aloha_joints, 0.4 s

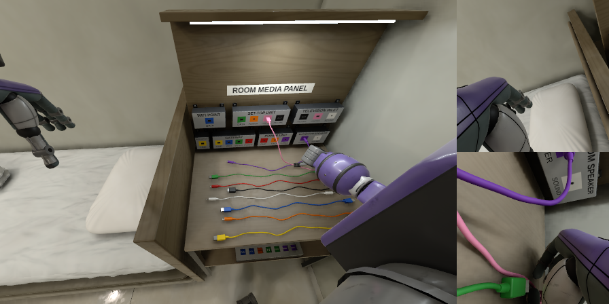R joints 18 50 -6 72 -4 -75 48, 305 -659 800, -50 -41 -77, 58 -81 6, 6, tips 16 32 106, 18 63 107, 6 43 74, -10 41 66. L joints 98 45 -50 122 63 -107 61, 468 153 1187, 0 0 -100, -100 0 0, 96, tips 15 12 123, 21 -106 124, 4 -106 125, -13 -107 122. Torso joints 485. Base. Head -27 46. Camera 130 -36 1377, 62 -31 -72, -45 -89 0
[1.705, 0.787, -0.871, 2.122, 1.097, -1.871, 1.057, 1.00, 0.015, 0.012, 0.123, 0.021, -0.106, 0.124, 0.004, -0.106, 0.125, -0.013, -0.107, 0.122, 0.311, 0.878, -0.105, 1.264, -0.072, -1.310, 0.846, 0.06, 0.016, 0.032, 0.106, 0.018, 0.063, 0.107, 0.006, 0.043, 0.074, -0.010, 0.041, 0.066, 0.485, 0.000, 0.000, 0.000, -0.467, 0.799]

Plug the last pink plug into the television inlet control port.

[1.707, 0.784, -0.871, 2.121, 1.097, -1.872, 1.057, 1.00, 0.015, 0.012, 0.123, 0.021, -0.106, 0.124, 0.004, -0.106, 0.125, -0.013, -0.107, 0.122, 0.315, 0.873, -0.111, 1.253, -0.076, -1.304, 0.849, 0.00, 0.017, 0.036, 0.106, 0.018, 0.057, 0.108, 0.006, 0.043, 0.074, -0.010, 0.041, 0.066, 0.484, 0.000, 0.000, 0.000, -0.467, 0.799]
